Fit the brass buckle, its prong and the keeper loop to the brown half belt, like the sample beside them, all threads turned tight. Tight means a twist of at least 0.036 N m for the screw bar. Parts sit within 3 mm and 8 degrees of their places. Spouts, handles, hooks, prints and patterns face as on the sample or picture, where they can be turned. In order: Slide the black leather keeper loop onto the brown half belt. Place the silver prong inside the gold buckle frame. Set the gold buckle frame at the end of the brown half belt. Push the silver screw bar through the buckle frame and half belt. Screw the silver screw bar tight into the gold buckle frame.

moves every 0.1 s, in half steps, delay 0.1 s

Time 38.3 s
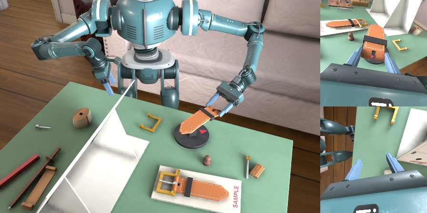C542 R445713511528596501503500400070e368683547 L560723482432543441435500576063e617685586

R386520479500504494497 L572524439506468496500
R390524470500504494500 L559524449506472496500
R392528462500504494497 L548526458506476496500
R394532457500504494500 L535528468507482494500
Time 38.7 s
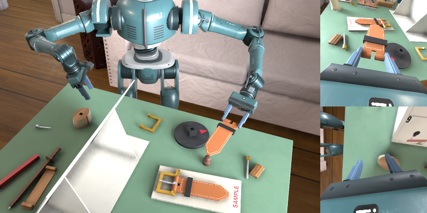C542 R420717506534594500500500400064e357682565 L576728469449547428418500557063e615688582

R395534455500504494497 L525530479507488494500
R394534457500504494500 L516530491506494496500
R394532457498502495497 L510530502508498496500
R396532458498502495500 L507528509508498495500
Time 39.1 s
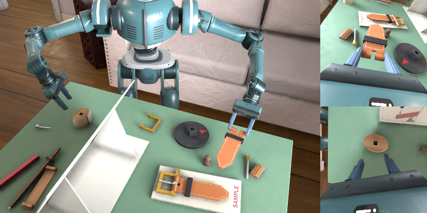C542 R397724497539592499497501400058e355682569 L582734464458553426413500549063e614691578

R399532456500504494497 L505528510506500496500
R410530460500504496500 L505526508506500496500
R425528466499502497497 L505526508508500496500
R453530478501502498500 L504522508505500498500
